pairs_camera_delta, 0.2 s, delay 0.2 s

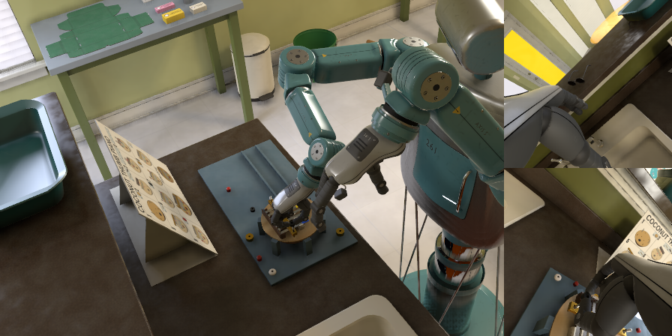R 98 142 1323, 12 72 68, -97 24 -8, 2, tips 18 34 106, 18 58 108, 7 44 63. L 151 54 812, 13 72 68, 89 -39 25, 96, tips 15 12 123, 21 -106 124, 4 -106 125. Base. Camera 1137, -13 -72 -68

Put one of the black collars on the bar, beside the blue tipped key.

R: position x=+2 y=-2 z=+5 rotation rx=-0.6 ry=-3.1 rz=-3.0 grip=-2 thumb thumb_x=+0 thumb_y=+4 thumb_z=-2 index index_x=+0 index_y=-5 index_z=-3 middle middle_x=+0 middle_y=+0 middle_z=+0 | L: position x=+0 y=+1 z=+0 | base forward=+0 left=+0 turn_left=+0.0
